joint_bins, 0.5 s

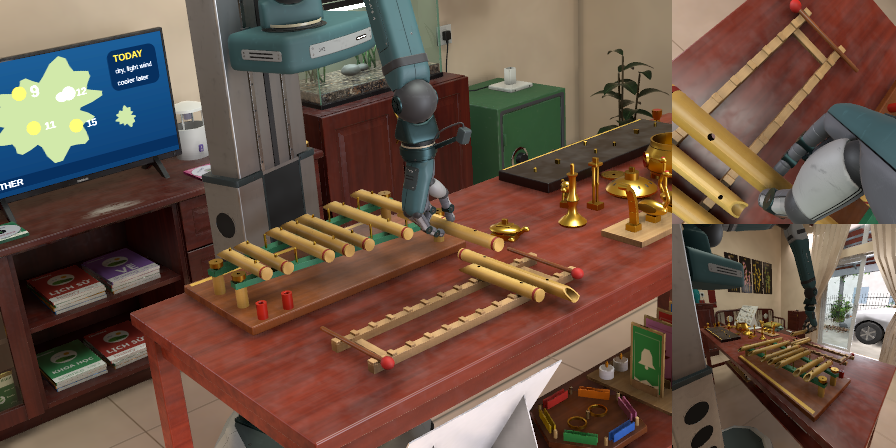R joints 25 62 95 23 80, 532 -179 924, 15 58 -80, -19 -78 -60, 8, tips 15 30 124, 15 62 125, 7 45 63. Torso joints 857. Base. Camera 1426 -1499 1551, -61 70 -36, 77 63 -10

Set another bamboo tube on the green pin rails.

153 105 206 74 102 0 128 128 128 128 128 128 128 128 128 128 128 128 128
